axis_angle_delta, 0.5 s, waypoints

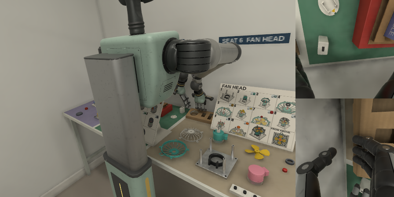R 641 3 71, 50 3 -86, -86 -5 -50, 30, tips 0 -25 145, 23 23 147, 0 23 146, -23 23 146. L 582 197 91, -2 29 -96, -5 96 29, 126, tips 0 102 125, 23 -101 129, 0 -99 133, -23 -101 130. Base. Camera -481 -543 655, 66 65 -37, 66 -74 -12

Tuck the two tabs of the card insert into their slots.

right position: 0.0 0.0 0.0; gripper: 3.0; thumb: 0.0 0.0 0.0; index: 0.0 0.1 0.0; middle: 0.0 0.0 0.0; ring: 0.0 -0.1 0.1
left position: 0.6 -0.7 -0.6; rotation: -0.03 0.03 -1.00 3.8; thumb: 0.0 0.1 0.0; index: 0.0 -0.1 -0.2; middle: 0.0 -0.4 -0.5; ring: 0.0 -0.2 -0.1
base: 0.0 0.0 0.0
